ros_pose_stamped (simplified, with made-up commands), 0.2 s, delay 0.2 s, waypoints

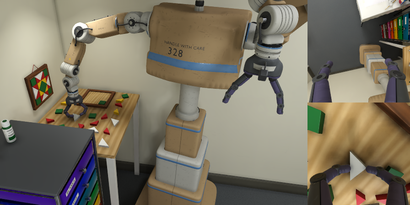R 127 -628 8, 0 0 -100, -69 72 0, 33, tips 0 -26 130, 0 23 130. L 409 257 480, 0 0 -100, 0 -100 0, 126, tips 0 75 146, 0 -74 147. Base. Camera 1058 190 840, -80 -29 -53, -36 93 3
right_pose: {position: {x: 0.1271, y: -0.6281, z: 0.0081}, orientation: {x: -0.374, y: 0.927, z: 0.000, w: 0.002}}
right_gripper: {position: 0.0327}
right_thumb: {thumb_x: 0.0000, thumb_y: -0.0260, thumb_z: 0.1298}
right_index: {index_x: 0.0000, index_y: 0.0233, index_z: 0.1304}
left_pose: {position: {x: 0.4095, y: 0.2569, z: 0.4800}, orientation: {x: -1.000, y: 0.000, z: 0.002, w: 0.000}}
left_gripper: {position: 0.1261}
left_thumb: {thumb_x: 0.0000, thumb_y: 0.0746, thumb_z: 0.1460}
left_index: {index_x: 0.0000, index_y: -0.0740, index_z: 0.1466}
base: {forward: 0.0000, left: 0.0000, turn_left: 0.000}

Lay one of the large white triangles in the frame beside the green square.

right_pose: {position: {x: 0.1270, y: -0.6288, z: 0.0116}, orientation: {x: -0.367, y: 0.930, z: -0.001, w: 0.001}}
right_gripper: {position: 0.0176}
right_thumb: {thumb_x: 0.0000, thumb_y: -0.0197, thumb_z: 0.1279}
right_index: {index_x: 0.0000, index_y: 0.0145, index_z: 0.1276}
left_pose: {position: {x: 0.4097, y: 0.2575, z: 0.4801}, orientation: {x: -1.000, y: 0.000, z: 0.002, w: -0.001}}
base: {forward: 0.0000, left: -0.0001, turn_left: 0.001}
